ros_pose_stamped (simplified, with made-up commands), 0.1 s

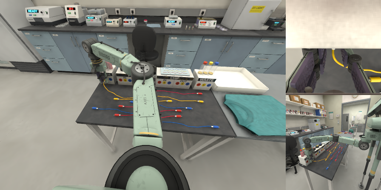R 774 344 60, 0 0 -100, -1 -100 0, 24. Base. Head 5 47. Camera 235 7 510, 68 6 -73, 9 -100 0
pose: {position: {x: 0.7737, y: 0.3439, z: 0.0602}, orientation: {x: -1.000, y: 0.004, z: -0.001, w: 0.001}}
gripper: {position: 0.0238}
base: {forward: 0.0000, left: 0.0000, turn_left: 0.000}
head: {pan: 0.088, tilt: 0.823}

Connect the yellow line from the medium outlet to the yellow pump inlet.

pose: {position: {x: 0.7738, y: 0.3429, z: 0.0662}, orientation: {x: -1.000, y: 0.022, z: -0.001, w: 0.001}}
base: {forward: -0.0001, left: 0.0000, turn_left: 0.000}
